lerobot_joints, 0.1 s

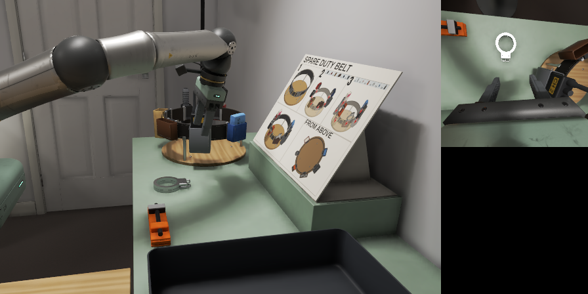R joints 33 68 85 71 -54 96 31, 622 65 171, -19 15 -97, -11 98 17, 62. Torso joints 521. Camera 448 -888 434, 22 92 -32, 97 -23 2
{"j1.pos": 32.6, "j2.pos": 68.2, "j3.pos": 84.6, "j4.pos": 70.8, "j5.pos": -54.2, "j6.pos": 95.6, "j7.pos": 31.5, "grip.pos": 56, "t1.pos": 520.8}

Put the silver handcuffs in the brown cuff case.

{"j1.pos": 28.5, "j2.pos": 71.3, "j3.pos": 78.9, "j4.pos": 66.4, "j5.pos": -52.2, "j6.pos": 102.8, "j7.pos": 34.9, "grip.pos": 56, "t1.pos": 521.3}
